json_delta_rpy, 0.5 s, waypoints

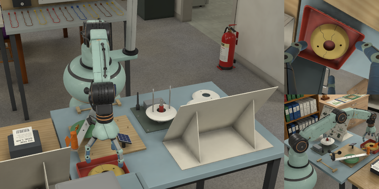R 672 -160 94, 10 -2 -99, 10 99 -1, 120, tips 0 -68 147, 58 34 147, -60 34 147. Base. Camera 1753 -447 979, -81 32 -49, 37 93 0

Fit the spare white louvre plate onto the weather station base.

{"arm": {"position": {"x": -57.4, "y": 109.6, "z": 40.7}, "rotation": {"roll": 3.2, "pitch": -3.3, "yaw": -18.5}, "grip": 0.60, "thumb": {"thumb_x": 0.0, "thumb_y": 12.7, "thumb_z": 0.1}, "index": {"index_x": -19.4, "index_y": -11.6, "index_z": 0.0}, "middle": {"middle_x": 17.4, "middle_y": -9.8, "middle_z": 0.0}}, "base": {"forward": -0.1, "left": 0.0, "turn_left": 0.0}}
